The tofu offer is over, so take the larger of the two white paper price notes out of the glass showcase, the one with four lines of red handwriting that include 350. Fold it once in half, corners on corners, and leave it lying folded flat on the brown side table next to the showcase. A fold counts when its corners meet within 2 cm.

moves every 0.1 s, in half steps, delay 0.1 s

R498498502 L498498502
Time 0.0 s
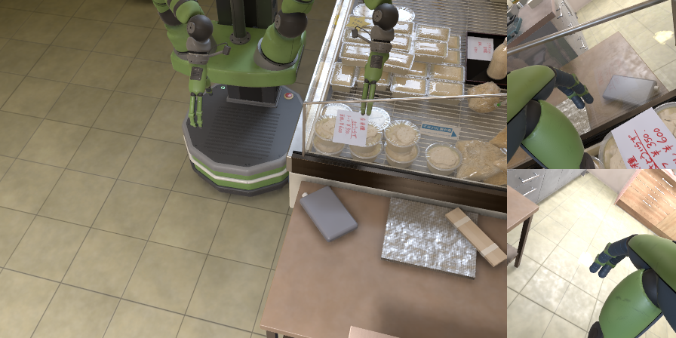C551 R444804550500600500477500403118t515472641i523610644m506610644e398729656 L574808560500600500523500597118t515527641i523390644m506390644e551724669

R498494502 L498494502
R498486502e500488500 L498484502e500488500
R498472502e500472500 L500470502e500472500
R498456504e500456500 L500454504e500456500
R500444504e500450500 L500442504e500450500
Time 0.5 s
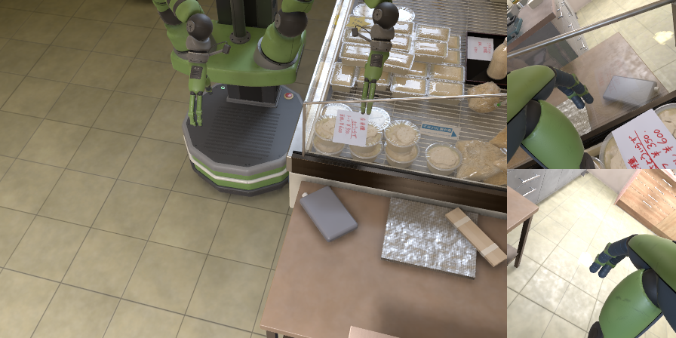C551 R444801550500600500477500403118t515472641i523610644m506610644e398727656 L574806560500600500523500597118t515527641i523390644m506390644e551722669

R500434502e500448502 L498434502e500448502
R500438502e500448500 L498436502e500448502
R498442502e500448500 L498442502e500448500
R498448502e500448500 L498448502e500448498
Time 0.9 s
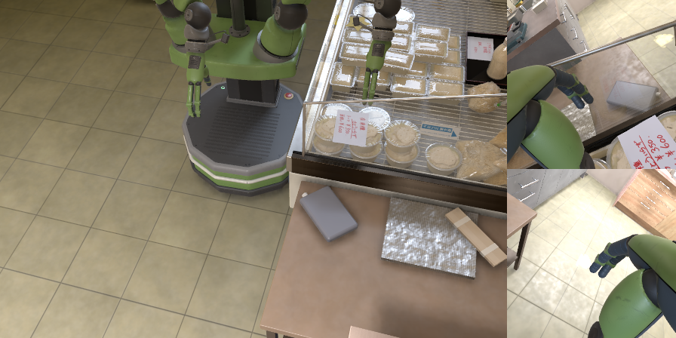C551 R444791550500600500477500403118t515472641i523610644m506610644e398718656 L574795560500600500523500597118t515527641i523390644m506390644e551713670

R498448502e500448500 L498448502e500448498
R498448502e500448500 L498446502e500448498
R498448504e500448500 L500446504e500448500
R498446504e500448500 L500444504e500448500
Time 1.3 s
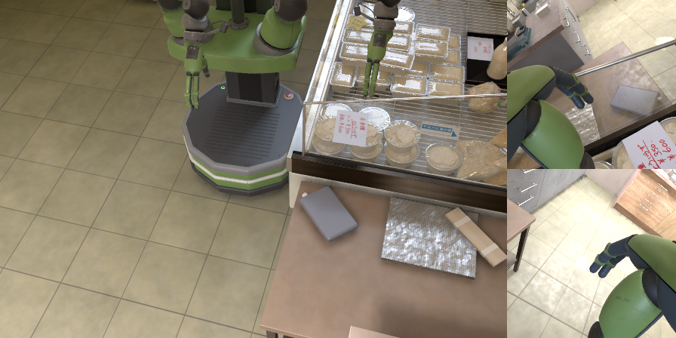C551 R444782550500600500477500403118t515472641i523610644m506610644e398709656 L574786560500600500523500597118t515527641i523390644m506390644e551704670

R500446504e500448500 L500448504e500448500
R500446502e500448498 L498446502e500448498
R498448502e500448498 L498448502e500448498
R498448502e500448498 L498446502e500448498
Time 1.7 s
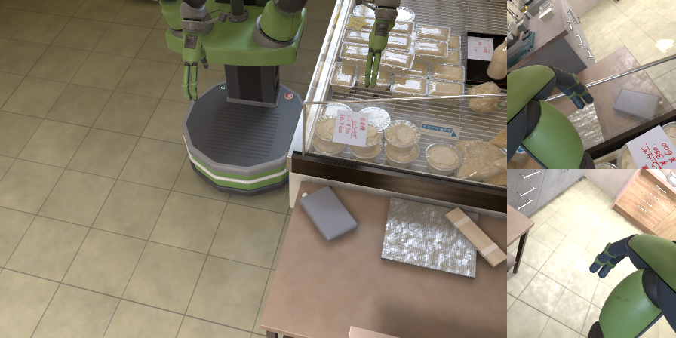C551 R444773550500600500477500403118t515472641i523610644m506610644e398700656 L574777560500600500523500597118t515527641i523390644m506390644e551695670

R498454502e500448498 L498452502e500448498
R498464502e500456498 L498464502e502456496
R498480502e500472498 Le502472496
hold
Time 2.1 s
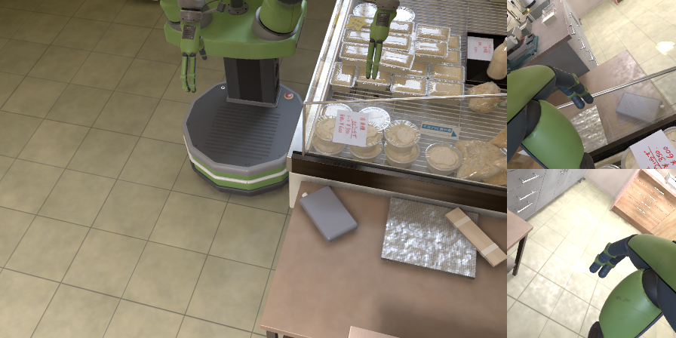C551 R444765550500600500477500403118t515472641i523610644m506610644e398691656 L574769560500600500523500597118t515527641i523390644m506390644e551686669

hold
L498494504
hold
hold
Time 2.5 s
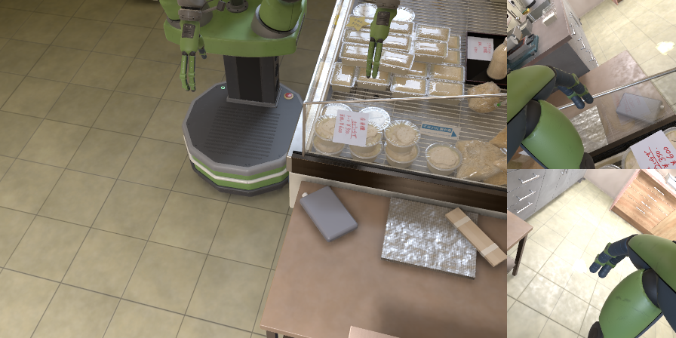C551 R444764550500600500477500403118t515472641i523610644m506610644e398690656 L574769560500600500523500597118t515527641i523390644m506390644e551685669

hold
Li499500500m500506500
Li496500500m499529495
Li494500500m499565470
Li493500500m500564450
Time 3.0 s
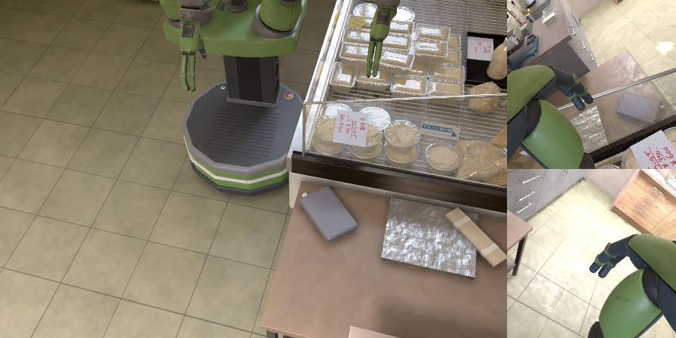C551 R444764550500600500477500403118t515472641i523610644m506610644e398690656 L574768560500600500523500597118t515528641i522390644m506399643e551685669

Lm501543450
Lm501513469
Lm501504485
Lm500502492
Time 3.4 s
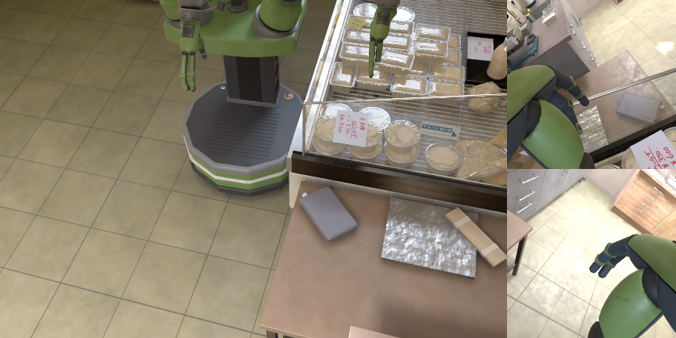C551 R444764550500600500477500403118t515472641i523610644m506610644e398690656 L574768560500600500523500597085t515528641i515390644m506465589e551685669

hold
Ri499500500m500494500 Lm500501498
Ri496500500m499468495
Ri494500500m499438473
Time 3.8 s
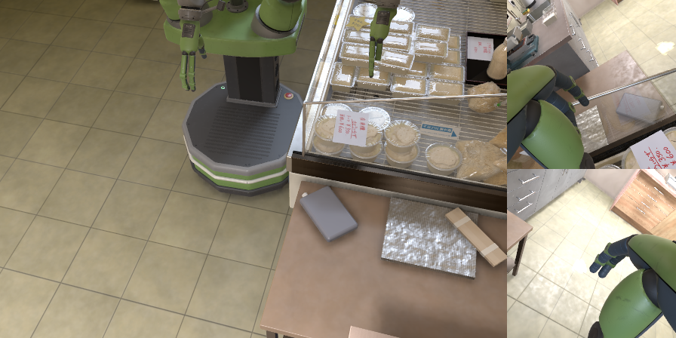C551 R444764550500600500477500403118t515472641i523610644m506609644e398690656 L574768560500600500523500597085t515528641i515390644m506467581e551685669

Ri493500500m500434446
Rm501457446
Rm501485471
Rm501497487
